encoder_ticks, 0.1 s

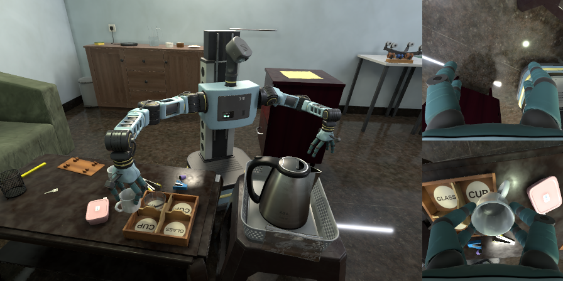R joints 103 60 -101 43 -86 95 -73, 508 -576 561, 0 0 -100, -57 -82 0, 51, tips 19 -33 131, 19 34 131, -19 34 131, -19 -32 131. L joints -28 71 32 117 76 -99 106, 354 446 463, 0 0 -100, 0 -100 0, 112, tips 19 66 131, 19 -66 131, -19 -66 131, -19 66 131. Torso joints 232. Base. Camera 1177 -532 1117, -82 31 -47, 34 94 2
3225,2732,897,2538,1072,3131,1218,51,19,-33,131,19,34,131,-19,34,131,-19,-32,131,1728,2852,2411,3374,2910,916,3249,112,19,66,131,19,-66,131,-19,-66,131,-19,66,131,232,0,0,2048

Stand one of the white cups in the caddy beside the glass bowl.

3224,2732,897,2536,1073,3131,1216,37,19,-20,128,19,14,127,-19,13,126,-19,-13,127,1728,2853,2411,3375,2909,916,3250,112,19,66,131,19,-66,131,-19,-66,131,-19,66,131,232,8,27,2056
